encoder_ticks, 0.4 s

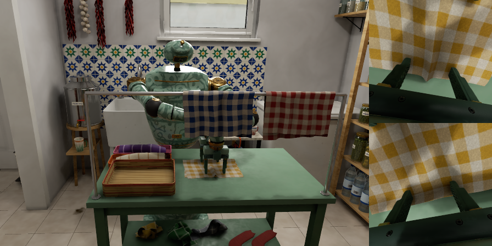R joints 88 -19 -99 65 113 -97 115, 409 165 23, 0 0 -100, 0 -100 0, 72. L joints 72 31 -69 87 106 -117 -89, 532 173 23, 0 1 -100, 0 100 1, 74. Torso joints 299. Base. Camera 1602 -26 596, -95 5 -30, 4 100 2
3054,1835,918,2789,3335,945,3351,72,2866,2399,1261,3040,3253,714,1033,74,299,0,0,2048

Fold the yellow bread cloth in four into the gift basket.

3044,1835,913,2783,3324,953,3344,72,2858,2397,1263,3035,3242,722,1024,74,299,0,0,2048
